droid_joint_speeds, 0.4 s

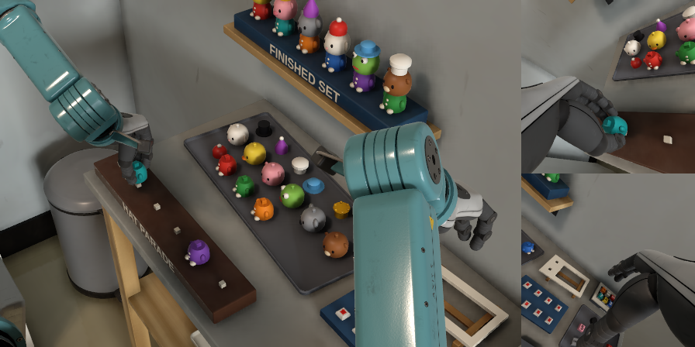R joints 95 54 -58 108 65 -91 46, 570 -274 250, 0 0 -100, 100 0 0, 96, tips 15 -12 123, 21 106 124, 4 106 125. L joints 109 49 -114 133 51 -97 130, 452 248 65, 0 0 -100, -73 -68 0, 26, tips 15 -26 124, 24 -67 126, 7 -67 125. Torso joints 214. Base. Camera 120 -591 832, 43 61 -66, 82 -57 0

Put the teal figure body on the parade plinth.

[0.00, 0.00, 0.00, 0.00, 0.00, 0.00, 0.00, 0.00, 0.000, 0.000, 0.000, 0.000, 0.000, 0.000, 0.000, 0.000, 0.000, -0.11, -0.02, -0.05, -0.05, -0.12, 0.04, 0.04, 0.88, 0.000, 0.000, 0.000, 0.000, 0.000, 0.000, 0.000, 0.000, 0.000, 0.000, 0.000, 0.000, 0.000]
